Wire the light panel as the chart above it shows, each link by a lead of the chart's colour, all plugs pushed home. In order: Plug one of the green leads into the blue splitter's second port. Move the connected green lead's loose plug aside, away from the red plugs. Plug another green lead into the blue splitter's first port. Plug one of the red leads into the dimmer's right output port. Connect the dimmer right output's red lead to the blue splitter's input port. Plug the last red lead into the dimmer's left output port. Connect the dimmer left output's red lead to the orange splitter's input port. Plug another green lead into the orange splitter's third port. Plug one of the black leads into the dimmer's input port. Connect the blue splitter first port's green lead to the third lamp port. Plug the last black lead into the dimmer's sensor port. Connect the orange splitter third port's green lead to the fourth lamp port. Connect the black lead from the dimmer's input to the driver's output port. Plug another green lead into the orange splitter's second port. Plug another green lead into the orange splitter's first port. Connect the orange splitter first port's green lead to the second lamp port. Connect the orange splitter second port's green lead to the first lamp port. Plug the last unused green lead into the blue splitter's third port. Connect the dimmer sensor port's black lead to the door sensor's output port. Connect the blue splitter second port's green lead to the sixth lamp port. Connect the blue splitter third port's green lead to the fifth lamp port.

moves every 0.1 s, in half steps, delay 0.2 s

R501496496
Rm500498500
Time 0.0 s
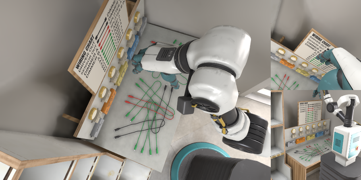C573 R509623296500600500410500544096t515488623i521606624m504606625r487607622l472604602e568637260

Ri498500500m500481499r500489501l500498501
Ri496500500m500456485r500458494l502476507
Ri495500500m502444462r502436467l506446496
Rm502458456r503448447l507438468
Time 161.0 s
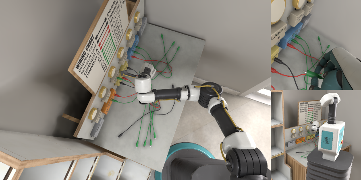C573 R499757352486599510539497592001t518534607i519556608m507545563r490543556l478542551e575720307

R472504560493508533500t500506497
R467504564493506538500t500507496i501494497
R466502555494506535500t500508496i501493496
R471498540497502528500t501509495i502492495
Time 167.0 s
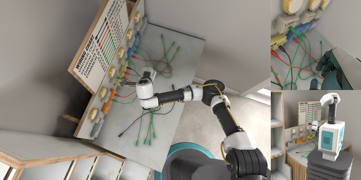C573 R504756339505599509509490599010t517529606i518565608m506544574r490540566l479539559e580720307

R537540387502448477500
R529540396500452486500
R519534414498460494500
R510530437499470498500
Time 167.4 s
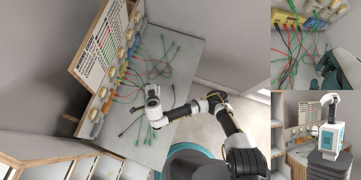C573 R511763319516598515476489596010t517529606i518565608m506544574r490540566l479539559e589733297

R503522456500478500500
R498514475500488500500
hold
hold
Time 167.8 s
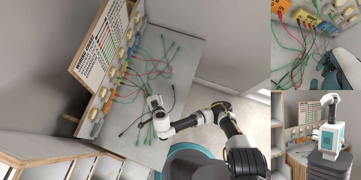C573 R513768310515597517461490591010t517529606i518565608m506544574r490540566l479539559e594741288

hold
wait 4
R496498498
hold
hold
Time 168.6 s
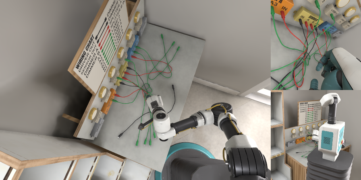C573 R513768310514598517461490591010t517529606i518565608m506544574r490540566l479539559e594741288

hold
R490500488498496504500
R475504476495494510500
R455508460490490518500
R439514449486488523500
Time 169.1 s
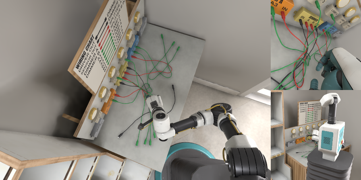C573 R511769309513598516460490591010t517529606i518565608m506544574r490540566l479539559e593743286

R424520437479486527500
R413528430476484529500
R407536424473484532500
R407542424474484530500
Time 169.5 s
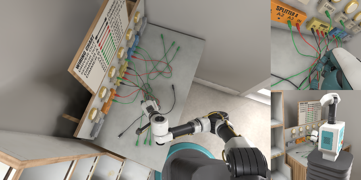C573 R499772299497600507454493589010t517529606i518565608m506544574r490540566l479539559e588750274

R410550425475486528500
R415556429477488527500
R428560439481490522500
R445558454486492516500
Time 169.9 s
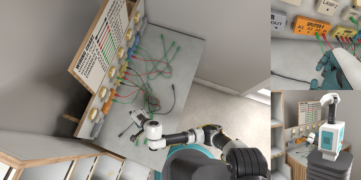C573 R481781285480597489446498584010t517529606i518565608m506544574r490540566l479539559e582756260

R465550470492494510500
R479540482494496506500
R492522491
hold
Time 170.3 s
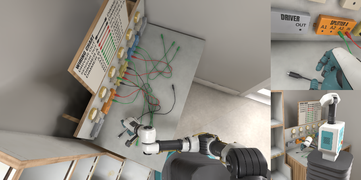C573 R471791276472594480442500582010t517529606i518565608m506544574r490540566l479539559e578758253

hold
hold
hold
hold
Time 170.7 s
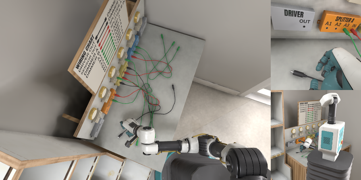C573 R471793276471593479442500581010t517529606i518565608m506544574r490540566l479539559e578758253

R503498501
hold
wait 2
R486504490500494500500
R471512480500488500500
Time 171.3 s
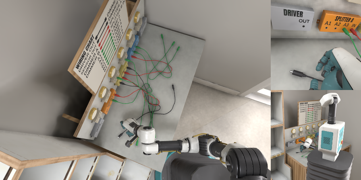C573 R471793276471593479442500581010t517529606i518565608m506544574r490540566l479539559e579758253

R460518474500484500500
R461518472501484502500
R474518481501488502500
R489522490
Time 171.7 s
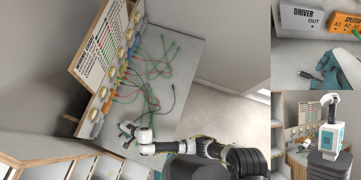C573 R465797272473593476435500576010t517529606i518565608m506544574r490540566l479539559e573758250

R499520498
R502516499
R502510499
hold
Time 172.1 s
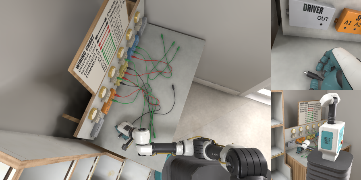C573 R463801271473593476433500574010t517529606i518565608m506544574r490540566l479539559e572758249

hold
R502500499
Rt500505500i500495500
hold
hold
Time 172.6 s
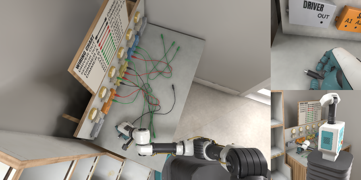C573 R463802271473593476433500574009t518530606i518564608m506544574r490540566l479539559e572758249

Ri501495500
Ri501495500
Rt500497500
Rt500499499i500499499
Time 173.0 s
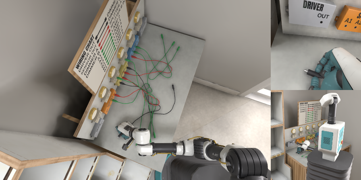C573 R463802271473593476433500574002t518534606i519559608m506544574r490540566l479539559e572758249

Rt500504497i500497497m500500497r500500497l500500498
R501498497t501509496i501494496
Rm500500497r500500497l501500497
Rt501507498i501494498m500500497r500500497
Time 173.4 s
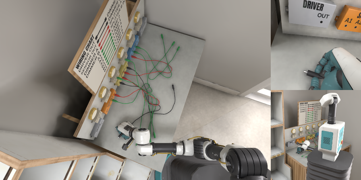C573 R463802271473593476433500574001t518534605i519557606m506544572r490540564l479539558e572758249

Rt500503499i500496499m500500497r500500497l501501498
Rt500502500i500497500m500500497r500500497l500500498
Rm500500497r500500497l500500498
Rt500503499m500500497l500500498
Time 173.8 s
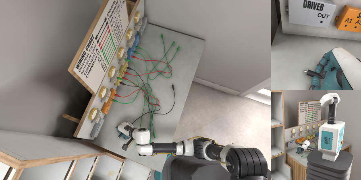C573 R463802271473593476433500574001t518535606i519557607m506544569r490540561l479540555e572758249

Ri501497498m500500497r500501497l500501498
R499492498i501496498m500500497l500501498
R499486498t501505498i501495498
R499476498m500501498r500501499l500501499
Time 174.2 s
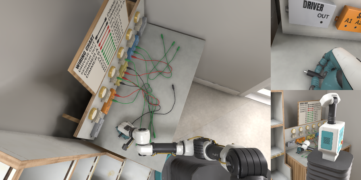C573 R463802271473593476433500574001t518534606i519557607m506544565r490541558l479541553e572758249

R502468499500502500500l500501499
R502462499500510500500
R498460501499520498500r499501499
R494462502496534498500
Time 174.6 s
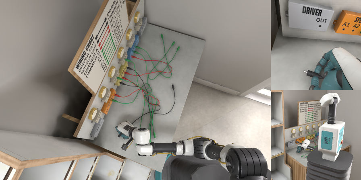C573 R463797271473593476435500576001t518535606i519557608m506545563r490542557l478542551e572758249

R490466506493544500500
R486470509488552500500
R486474511488556500500r500501499
R482476513489558502500
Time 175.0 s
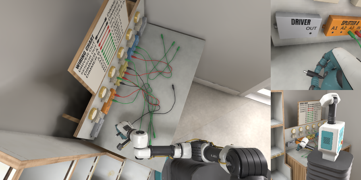C573 R462791273467592480456504590001t518535606i519557608m506545563r490542556l478542551e567757245

R484480512489558502500t501506497i501494497
R482482513489556505500t501505498i501495498
R481482512490556506500
R481486512492558505500
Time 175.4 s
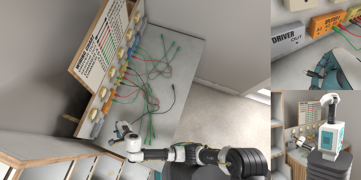C573 R458787276459590486491511599001t518535606i519557608m506545563r490543556l478542551e558755242

R480486513494558506500
R479490511494552506500
R482492509496542505500
R484496505498530504500
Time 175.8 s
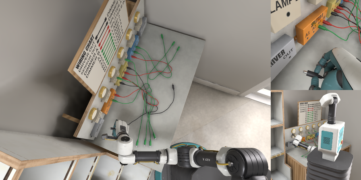C573 R454785279453588498526516595001t518535606i519557608m506545563r490543556l478542551e548752239

R489496505501522502500
hold
R499496498
hold
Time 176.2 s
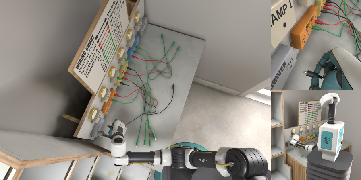C573 R451785280452587505541517590001t518535606i519557608m506545563r490543556l478542551e542749239

R502496499500500500500
R502496499
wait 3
R492496503500502500500
R483496506500506500500
